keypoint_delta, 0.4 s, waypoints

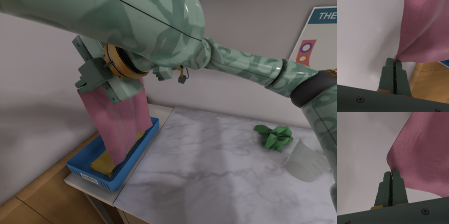R -101 94 450, -92 23 32, -10 64 -77, 2. L -176 91 250, -84 45 31, 42 89 -16, 2. Base. Head -25 32. Camera 425, 0 53 85, 100 0 0

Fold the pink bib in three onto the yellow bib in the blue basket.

R480540508501497502500502495 L478534509508515496502508498
